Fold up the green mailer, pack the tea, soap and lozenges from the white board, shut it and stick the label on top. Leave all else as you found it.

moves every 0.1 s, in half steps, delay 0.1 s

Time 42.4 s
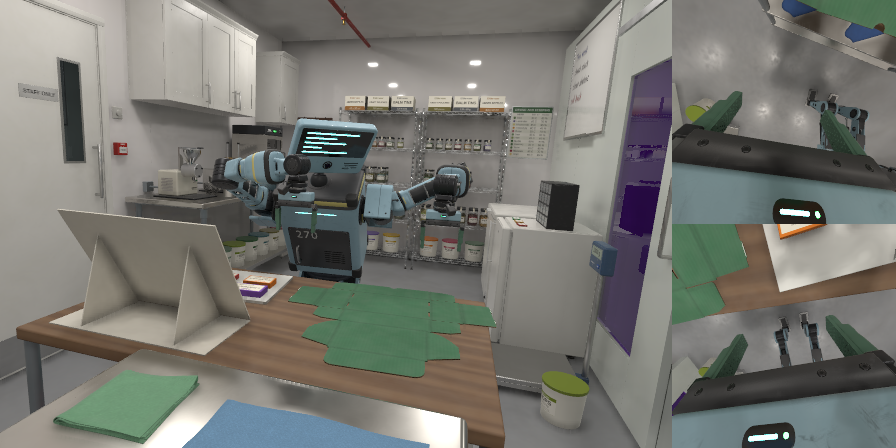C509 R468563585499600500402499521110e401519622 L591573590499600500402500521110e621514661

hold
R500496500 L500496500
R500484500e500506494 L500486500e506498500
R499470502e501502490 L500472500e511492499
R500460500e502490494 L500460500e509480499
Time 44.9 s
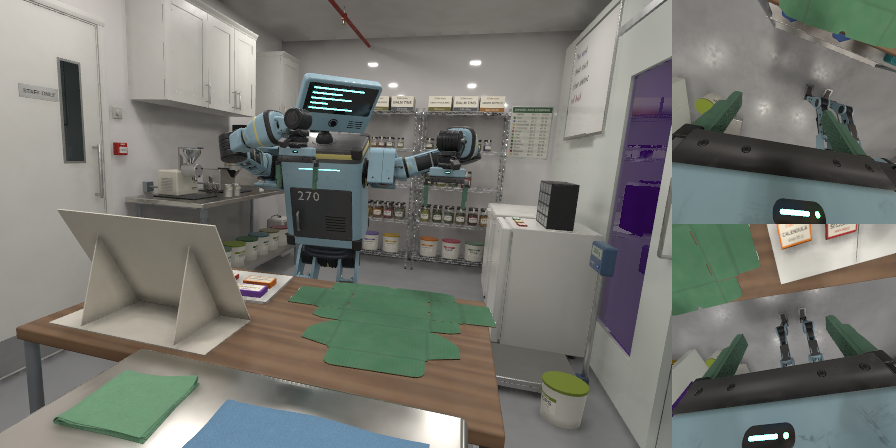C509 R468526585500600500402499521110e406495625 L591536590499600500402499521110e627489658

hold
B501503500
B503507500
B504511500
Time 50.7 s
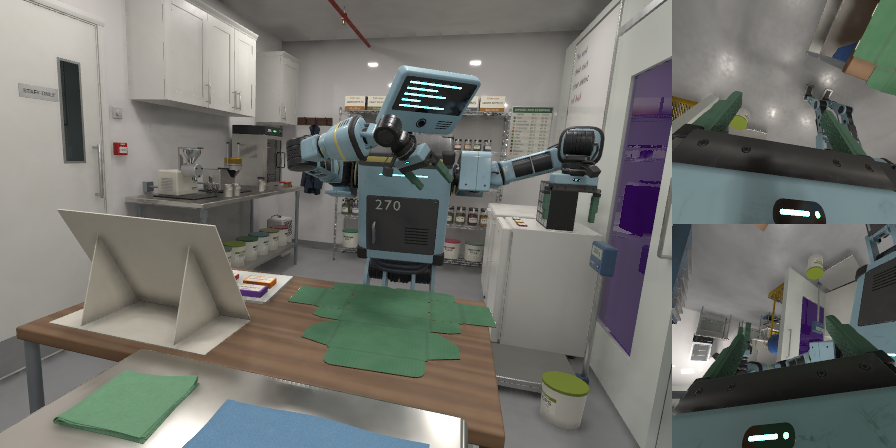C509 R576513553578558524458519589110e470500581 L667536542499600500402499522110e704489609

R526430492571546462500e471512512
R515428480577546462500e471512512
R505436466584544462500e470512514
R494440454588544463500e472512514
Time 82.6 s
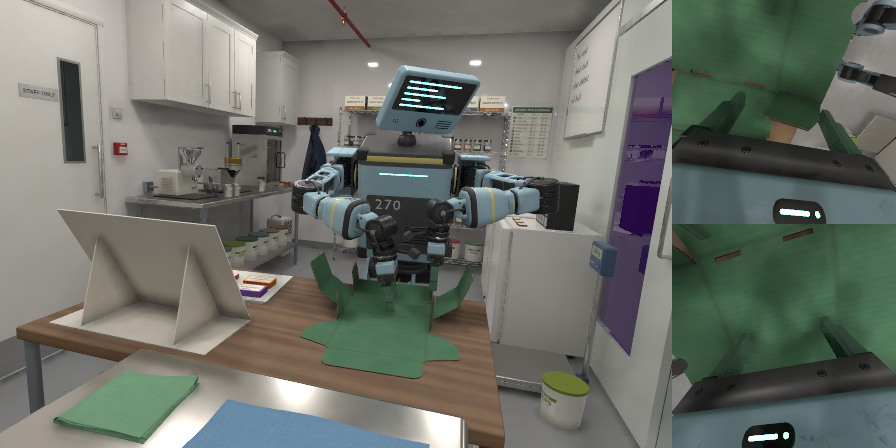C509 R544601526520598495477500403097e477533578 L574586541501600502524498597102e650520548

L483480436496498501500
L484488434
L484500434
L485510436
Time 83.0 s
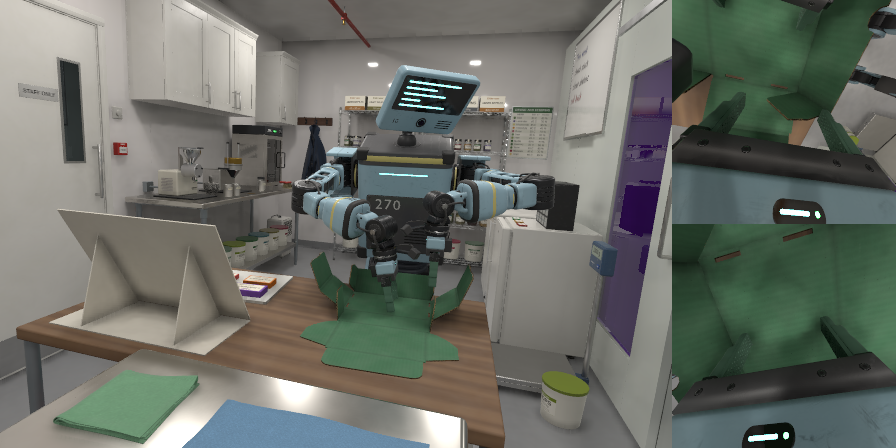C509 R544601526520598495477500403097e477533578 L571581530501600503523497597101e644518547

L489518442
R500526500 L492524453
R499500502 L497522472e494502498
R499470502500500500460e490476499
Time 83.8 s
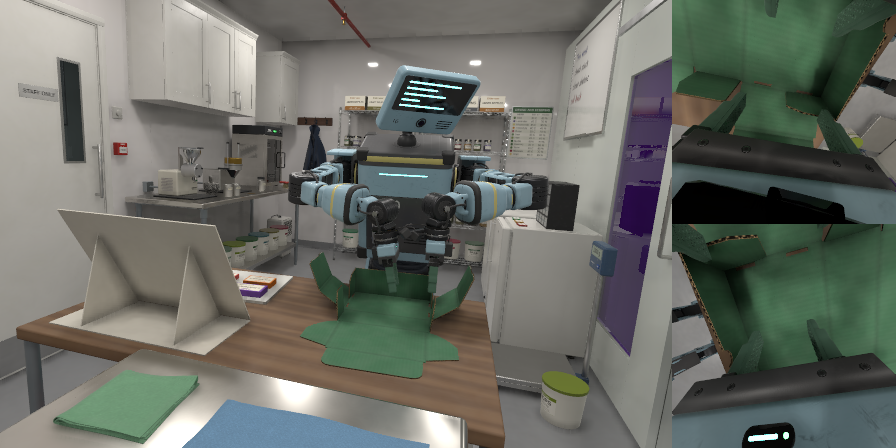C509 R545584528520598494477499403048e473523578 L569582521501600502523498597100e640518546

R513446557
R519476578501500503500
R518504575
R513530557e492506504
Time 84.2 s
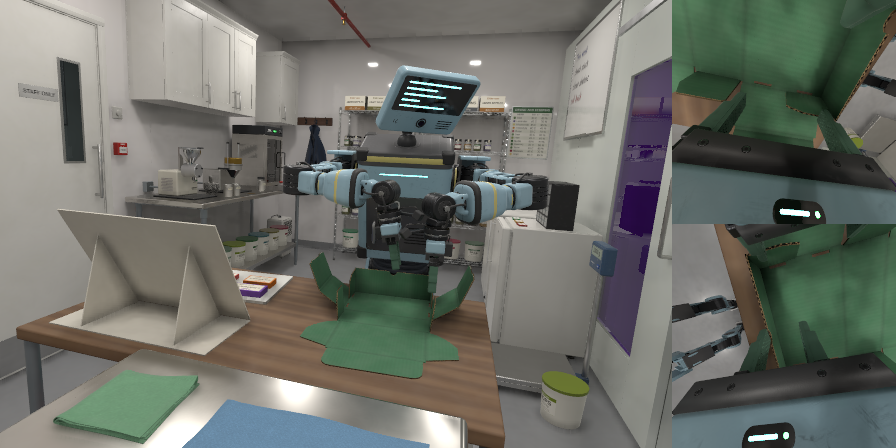C509 R548577542519598494477499403042e469519580 L569582521500600502523498597100e640518546

R507564530502500501500
R503588509
R500594500
R501578498
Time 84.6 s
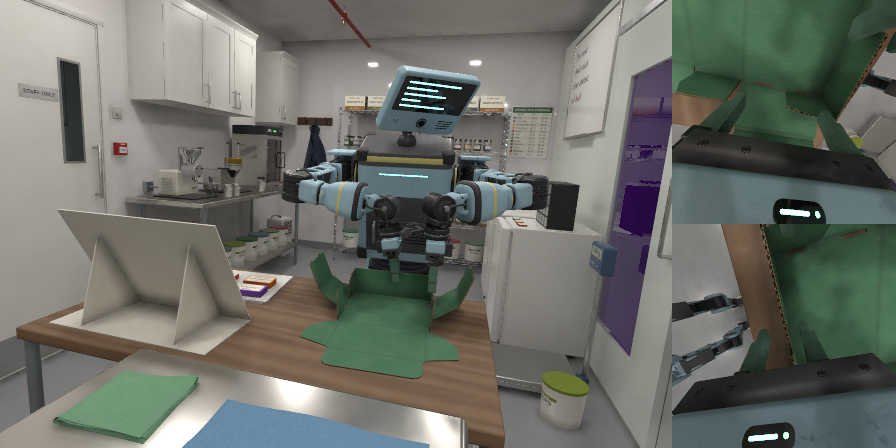C509 R549594546519598495477500403042e469527580 L569582520501600502523498597100e640518546

R501542498
hold
hold
R498502499500500500460
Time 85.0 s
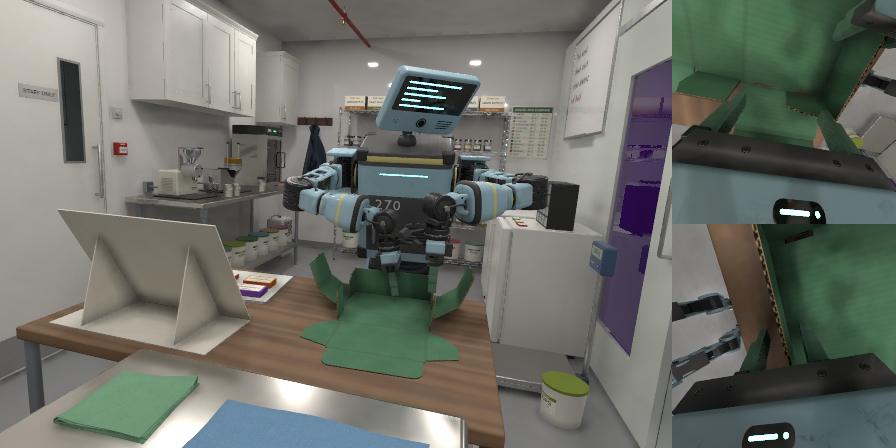C509 R549599546519598495477499403042e470530581 L569582520501600502523498597100e640518546

R501502498500500500460
R501502498500500500467
hold
hold
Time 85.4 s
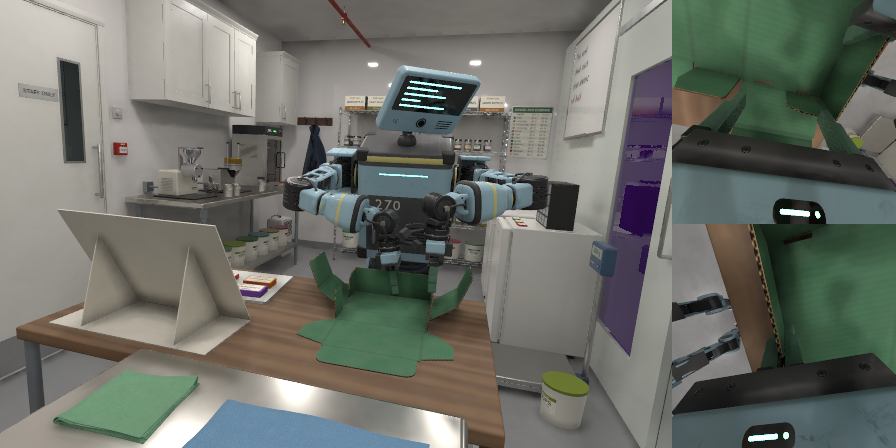C509 R549599546519598495477499403003e470530581 L569581521501600502523498597101e640518546

hold
R499506502 L502508494494500500489
R500522500 L500484487491500501500
R501536503 L496462467489500503500
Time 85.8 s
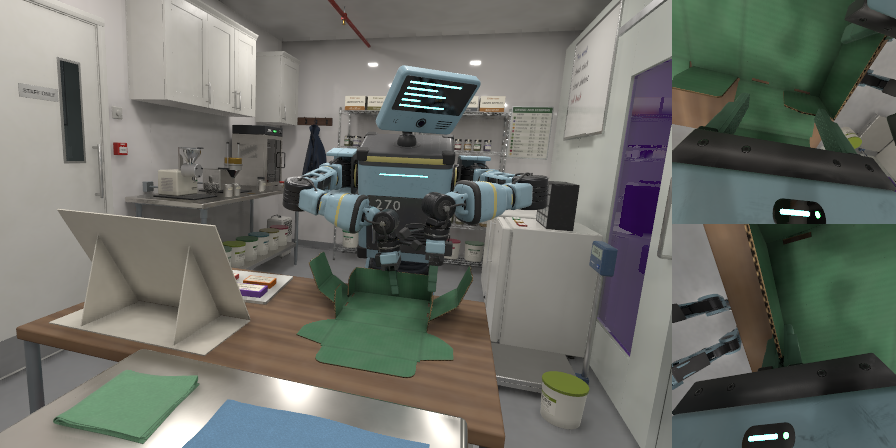C509 R549599546519598494476499403003e470530581 L569580520501600501522499597090e641518546

R501538503 L491460444491502501500
L489476423494500500500
L487486410493500502500
L486494407493500502500e451496497
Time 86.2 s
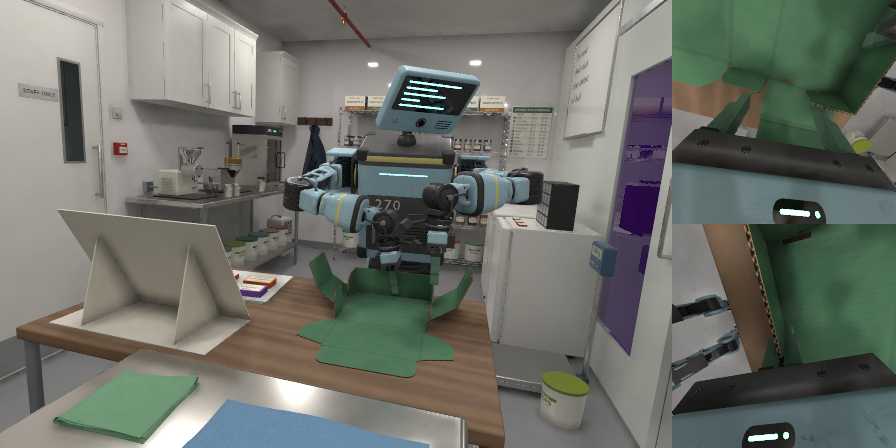C509 R549599546518598493476498403003e470531581 L566573506499600495523505597090e634515545

L488514420e448504498
L490526440
L496522467498500499500
hold
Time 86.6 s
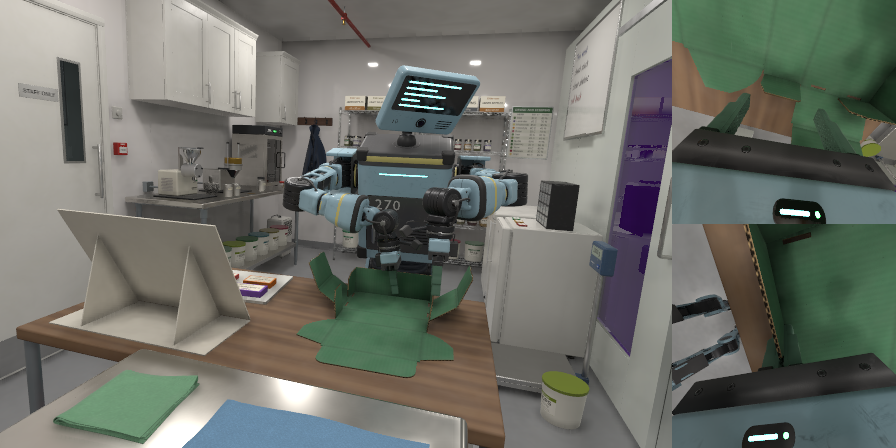C509 R549599546518598493476498403003e470531581 L564577494499600494523506597090e625517545

hold
hold
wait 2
L500504494
L499504491
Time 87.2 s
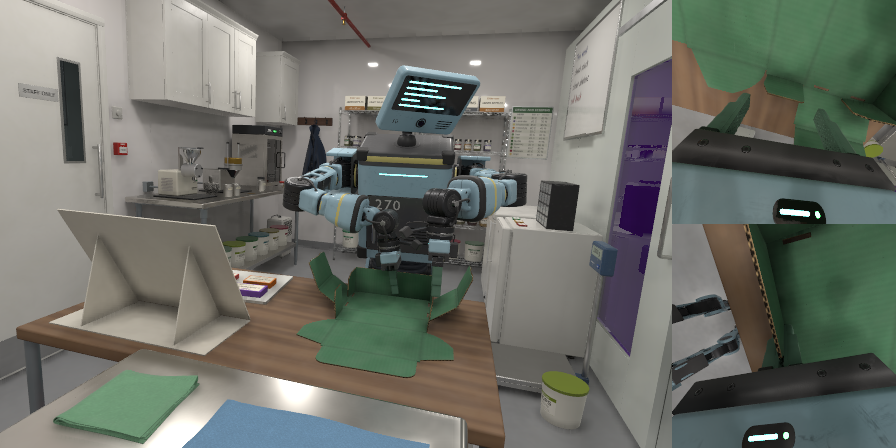C509 R549599546518598493476498403003e470531581 L564576494499600493523507597090e625517545

hold
hold
hold
R500538500504502499500 L497538495500502500500
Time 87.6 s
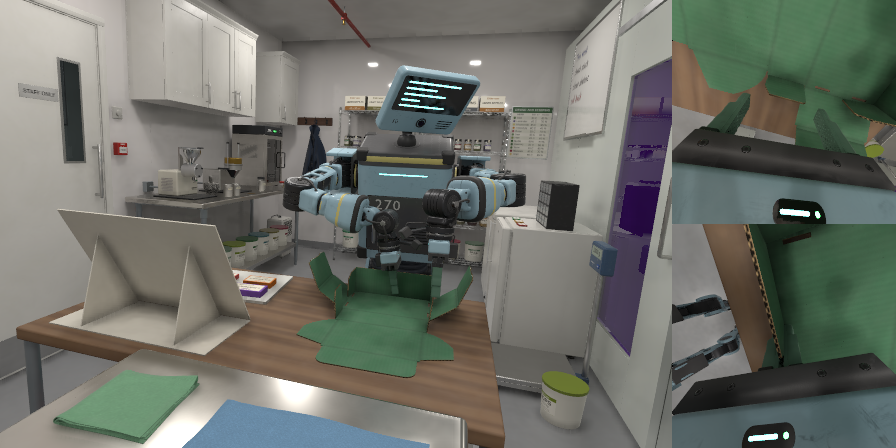C509 R549599546518598493476498403003e470531581 L564577493499600493523507597090e624517545

R499538497504508499500e506512502 L494572494500504500500
L492586493502504501500
L490574492500504500500
L496548505
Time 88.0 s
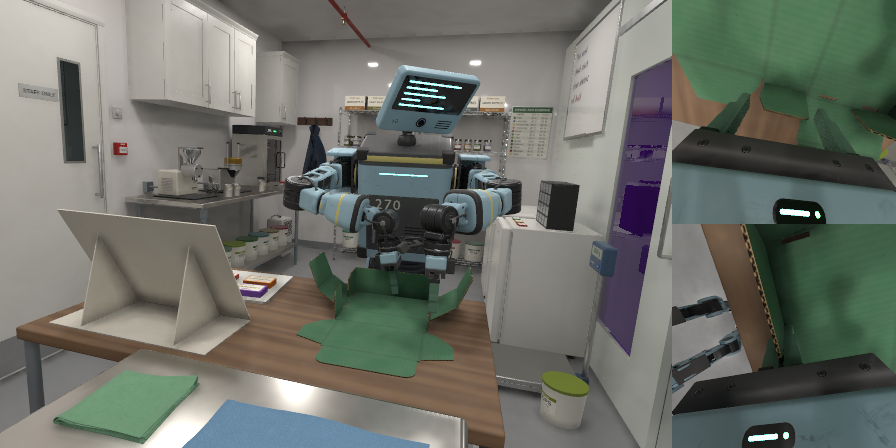C509 R549599546519598494474499403003e470530581 L562590492499600493525507597090e620526546

L502512513
R499538497 L506488514502500501500
L505478516504500499500
L503472522507500498500
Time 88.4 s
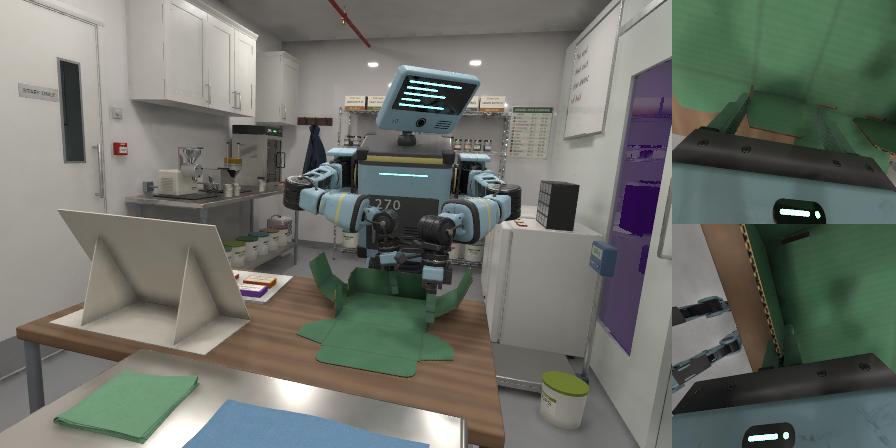C509 R549599546519598494474499404003e470530581 L563592495499600493526507596090e624525546

L505472529509500497500
L508474540511500497500e524478497
L508478553511500497500e530478497
L511488563
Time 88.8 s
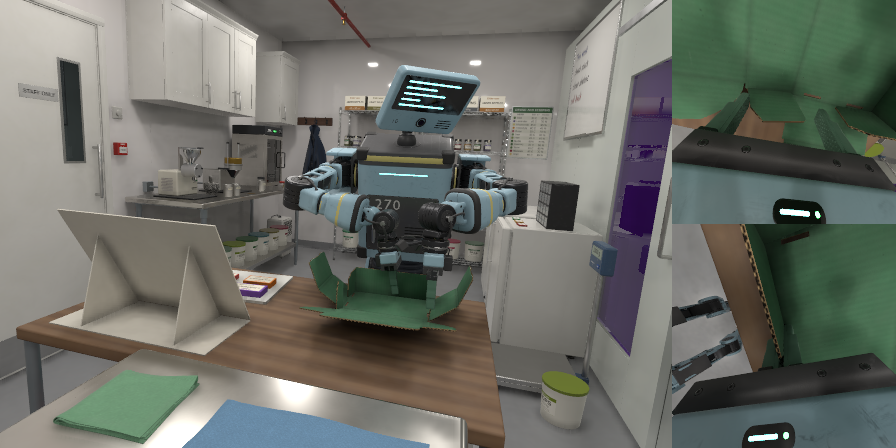C509 R549599546519598494474499404003e470530580 L563584501500600496525504597091e629520545

L512496567
L514508568
L514518559509502499491
L512520542
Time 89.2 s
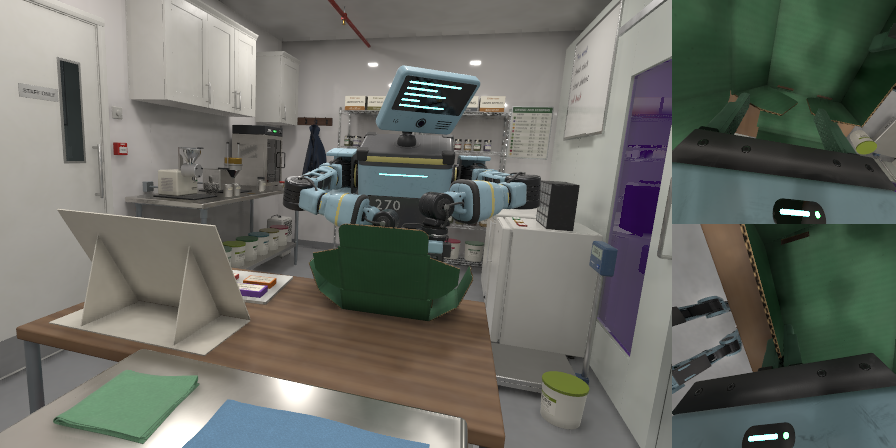C509 R549599546519598494474499404003e470530580 L566580514500600495525504597089e638518546

L508520526511500499494
R499538497502502501500 L505522518
R498538499502500501500 L503524511507500498500
L503524509
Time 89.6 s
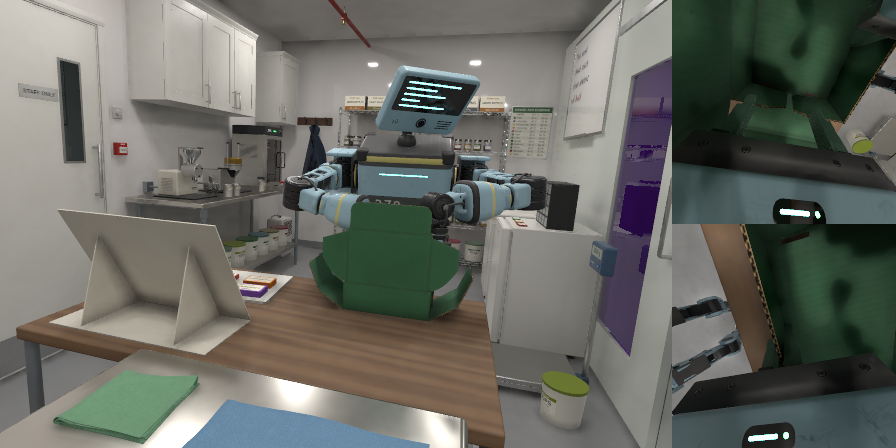C509 R549599546518598493474498403003e470530580 L567581518500600498526502597075e639519546

hold
hold
R499522497504500499527
R499504497504502499500
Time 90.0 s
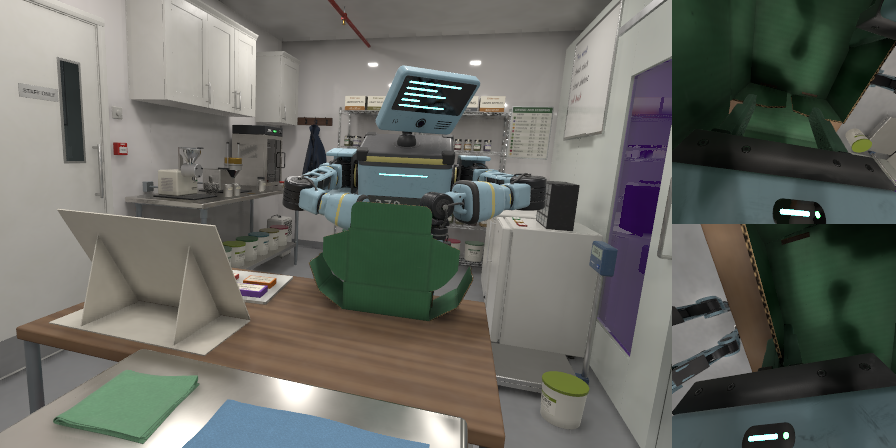C509 R549599546518598493474498403003e470530580 L567581518500600498526502597075e639519546

R501476498501512496500
R503438499497524495500
R501426498498532493500
R501424498496534492500e484458505
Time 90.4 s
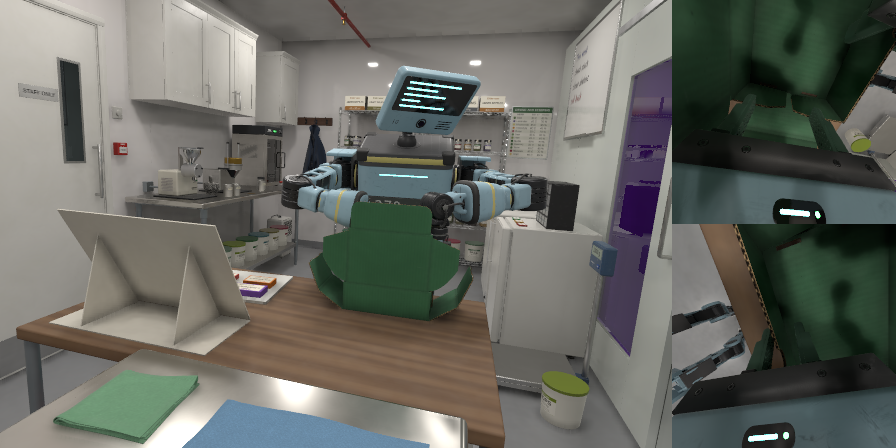C509 R549592546520598490462498407030e467526581 L567581519500600499526501597075e639519546

R495426496496536492500
R487432496496536492500
R466450495498536493500
R446466493496534492500
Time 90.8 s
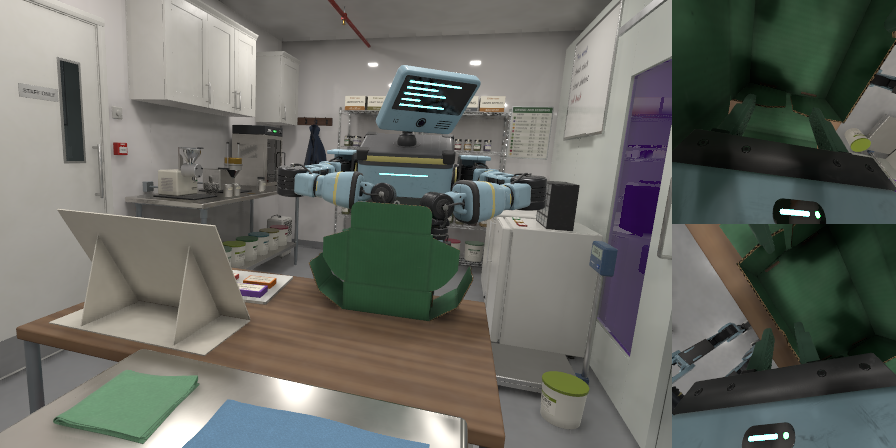C509 R547576545522596481439498421030e462518584 L567581519500600499526501597075e639519546

R429480492496534492500
R423484492496536492500
R421484491496536492500e441490546
R420486493496536492500
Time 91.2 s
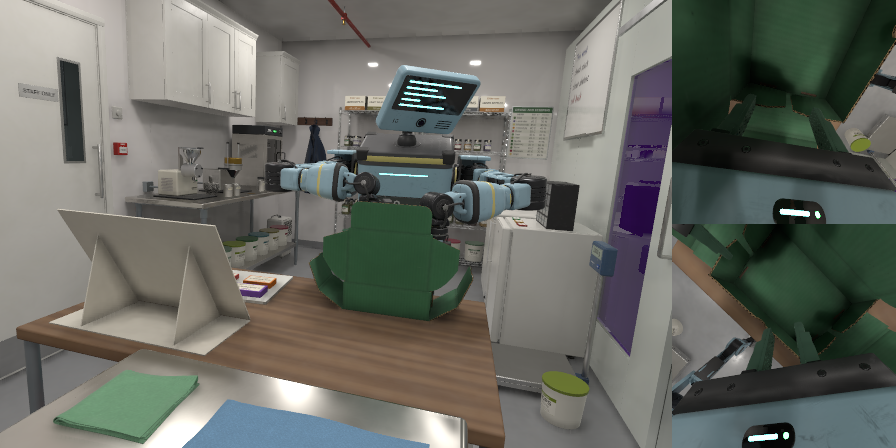C509 R531570543521594472420500441030e448517593 L567581519500600499526501597075e639519546

R420486493496534492500
R421486491496534492500
R421486491496536494500
R420486493496536494500
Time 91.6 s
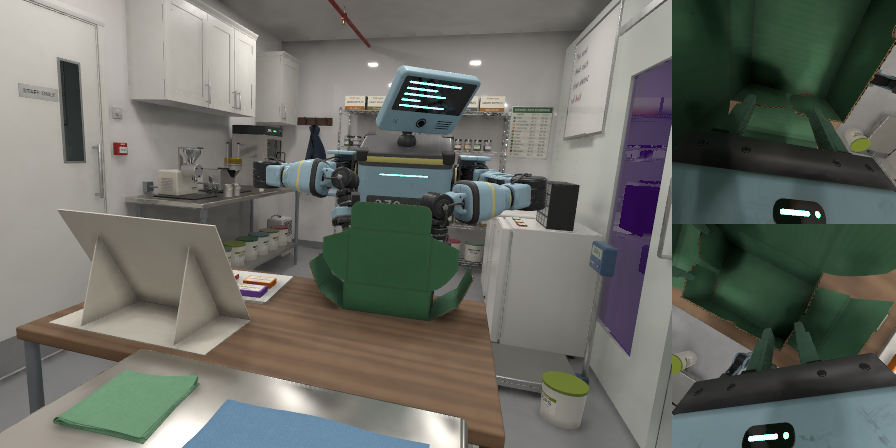C509 R513567542518591464407504464030e438517605 L567581519500600499526501597075e639519546

R420490493496536492500e464494552
R420494493496536492500
R422498494496536492500
R426504495498534493500
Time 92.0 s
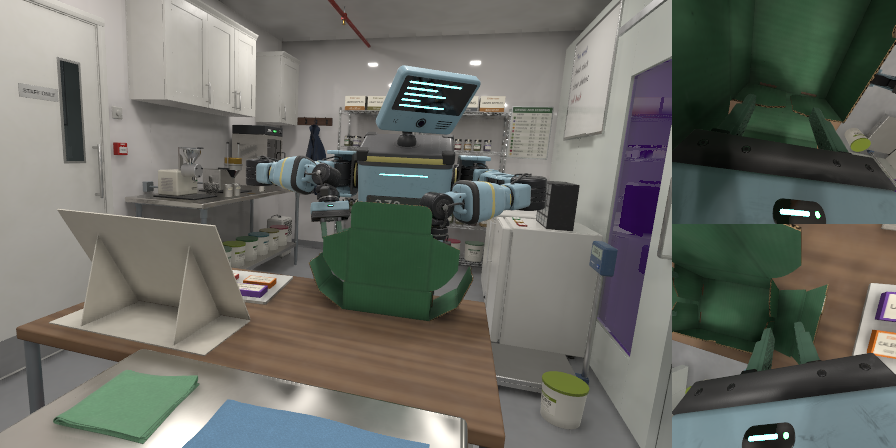C509 R496564541511589457401508491030e430517616 L567581519500600499526501597075e639519546

R426508495496534492500
R426510495496534494500
R435518498496532494500
R449530496497528495500
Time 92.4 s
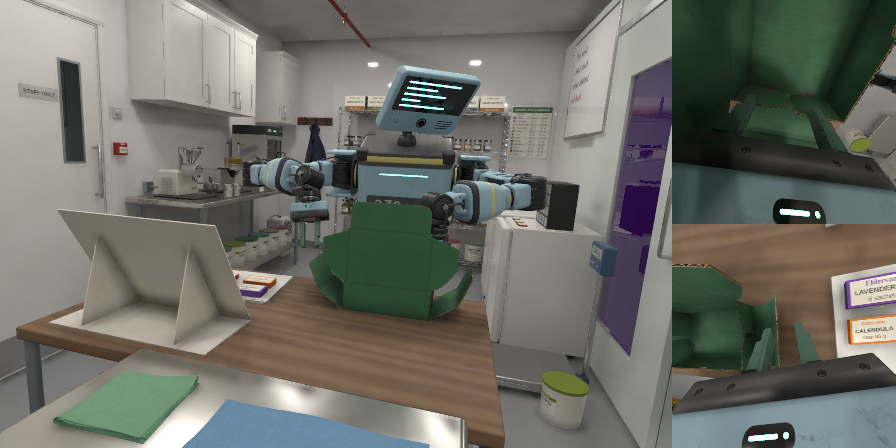C509 R480566540504588452402514516030e426519625 L567581519500600499526501597075e639519546

R474554496499516497500e497514510
R496574494e503520499
R506582496e504526493
R510576495501500498510
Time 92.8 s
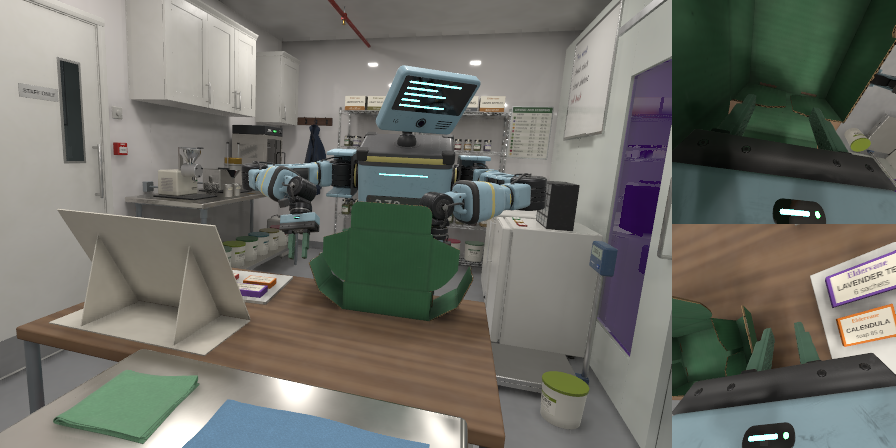C509 R475578540501587451405516526030e426523626 L567581519500600499526501597075e639519546

R530550493499500491500
R550516487495500484520
R558500483494500479500
R561496482493500477509
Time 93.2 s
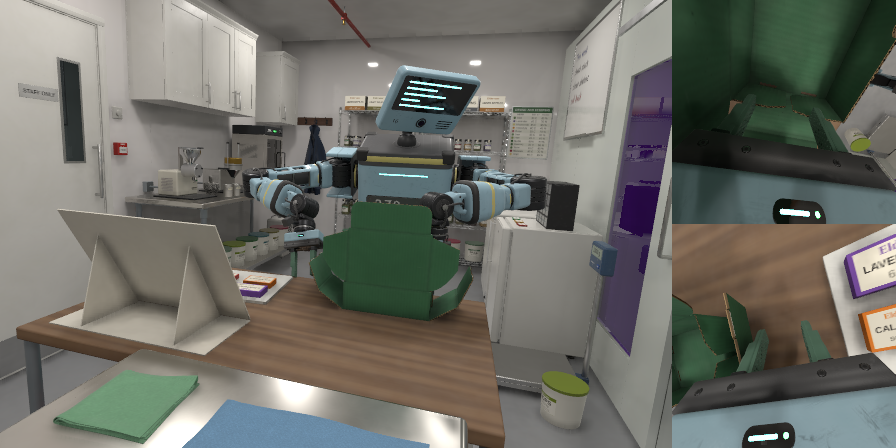C509 R483587538508585449406524525050e428528622 L567581519500600499526501597075e639519546

R557486485495500477500
R557478485494498479500
R558482483496498486500e512502475
R558486483498500493500e517500466
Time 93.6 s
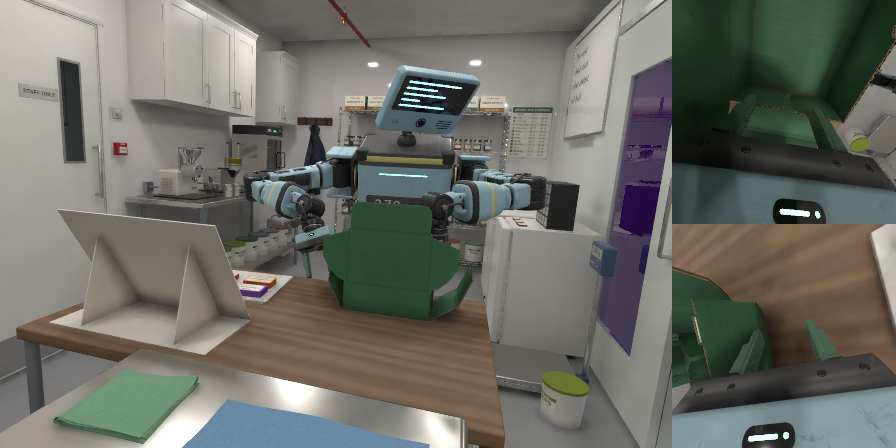C509 R495583534522581445412540524059e430529618 L567581519500600499526501597075e639519546

R556490484499500497500
R554494484
R551498485
R549498486501500498497
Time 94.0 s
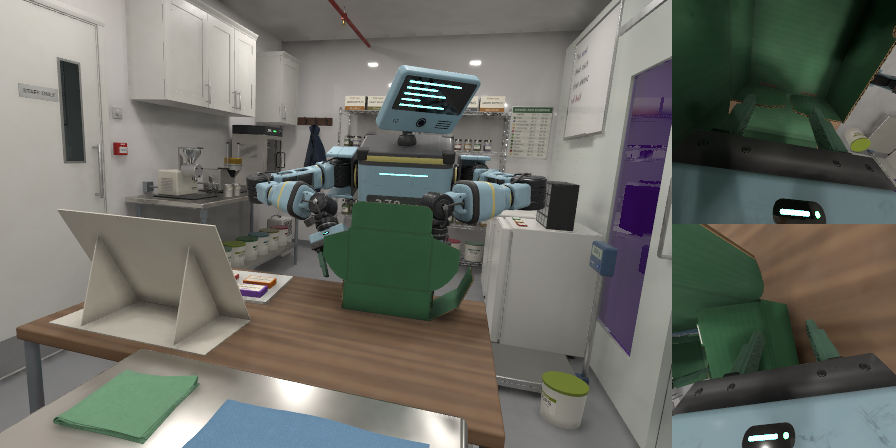C509 R507581531523580444412542524059e436531610 L567581519500600499526501597075e639519546

R542504488
R535508490499500502495
R521518494503498509500
R508524496506500519496
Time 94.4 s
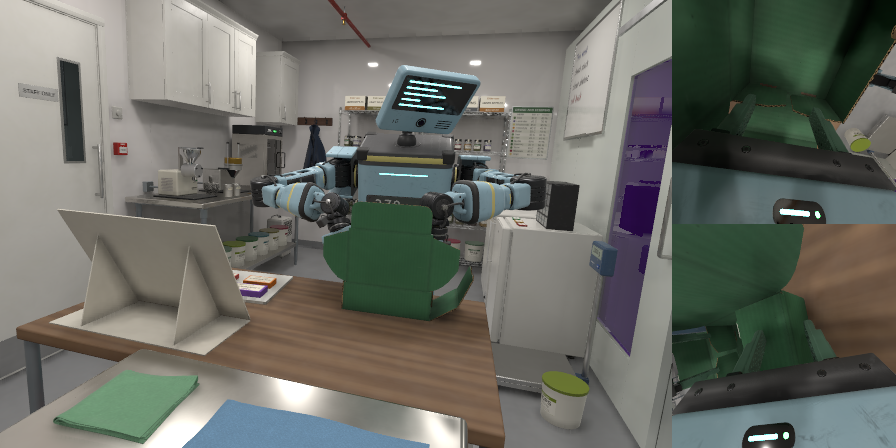C509 R515581529523580444412541524054e441532604 L567581519500600499526501597075e639519546

R501528498507500525500e526492466
R496530499506500527492
R496530501508500528500
R494530500508500526490
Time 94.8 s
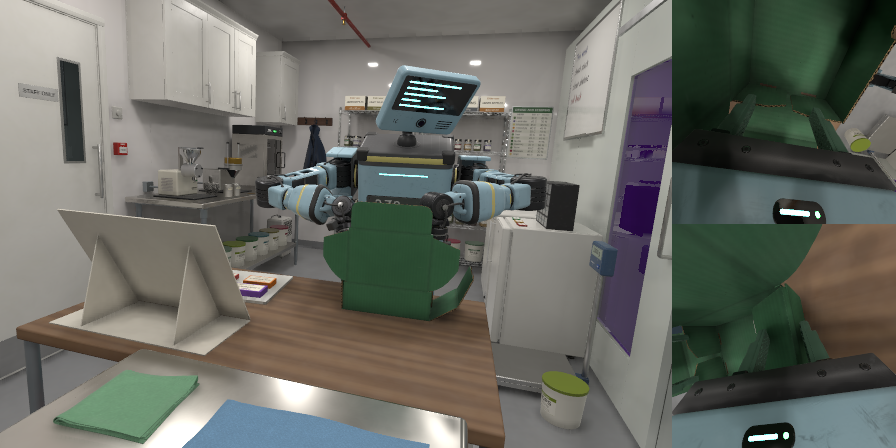C509 R515587529508585448406524525042e446531597 L567581519500600499526501597075e639519546

R489528501507500523488
R487528502506500521487
R485526501506500519500
R485524501505500516490
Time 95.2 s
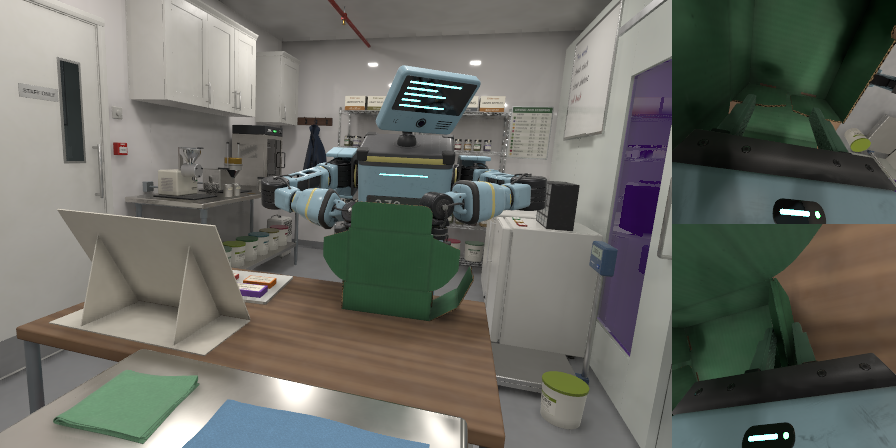C509 R513592529494588452404507525020e451532593 L567581519500600499526501597075e639519546

R483520501505502512480
R485518501
hold
hold
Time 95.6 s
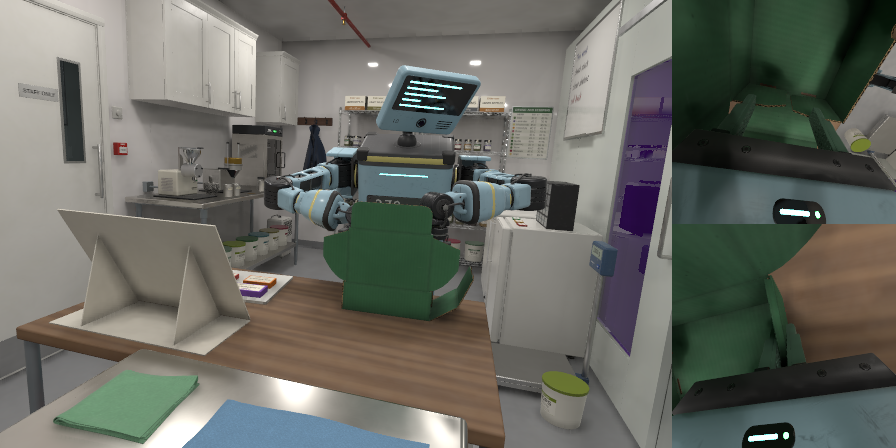C509 R512593530488588453403501525009e452531592 L567581519500600499526501597075e639519546

R487528500502502501497
R487538500
R487546500e499514504
R487554500503502499507
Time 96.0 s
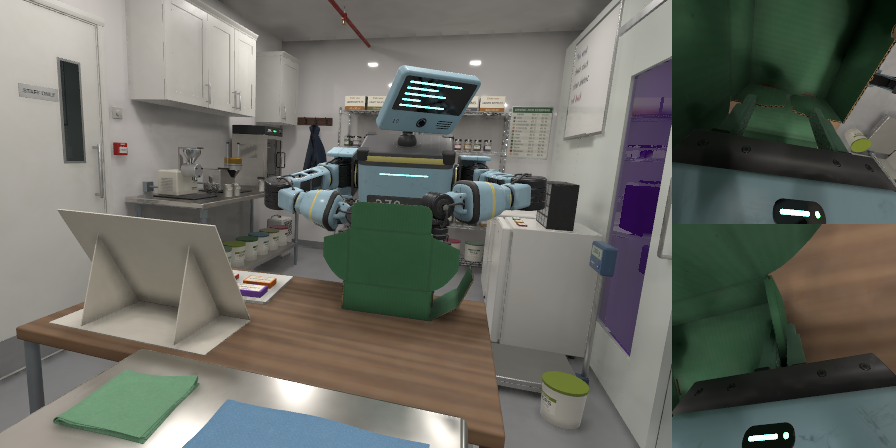C509 R512593530488587453403500525009e452531592 L567581519500600499526501597075e639519546

R487560500
R489550501
R492538499
hold
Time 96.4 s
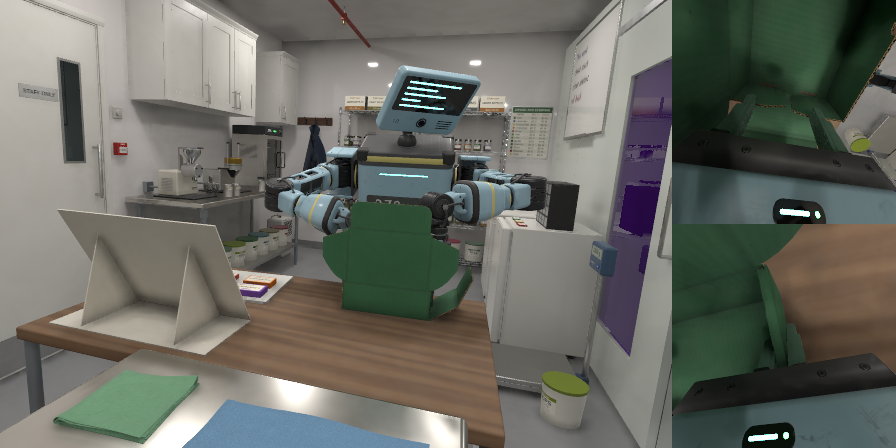C509 R512598530488587453403500525009e452533592 L567581519500600499526501597076e639519546

hold
R490534497502502501507
R490532497
hold
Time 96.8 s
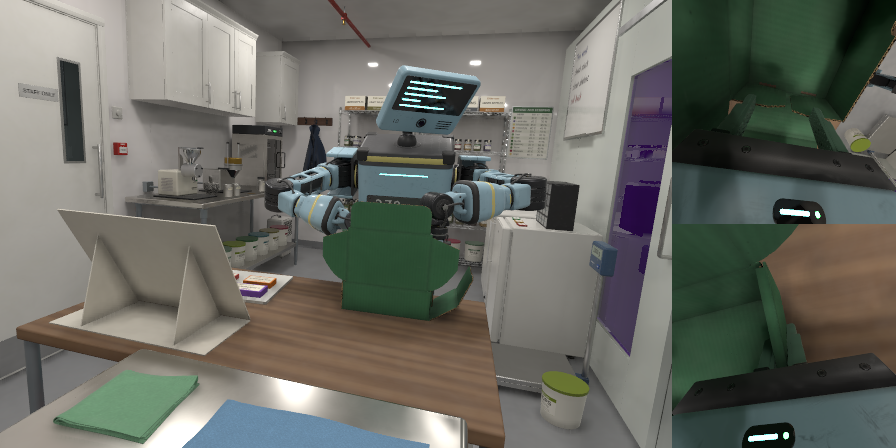C509 R512598530489588455403500525010e453534592 L567581519500600499526501597075e639519546

hold
hold
R490514497497502501519
R490496497500502500500
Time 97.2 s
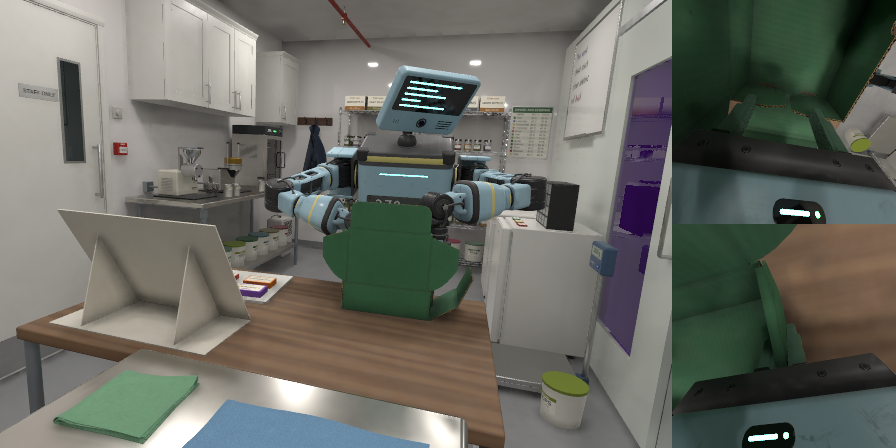C509 R512598530488589455403500526023e452534592 L567581519500600499526501597075e639519546

R493468496504500499500
R496442494509500497500
R499426497514500494500e497452495
R500426500518500495500e501450492
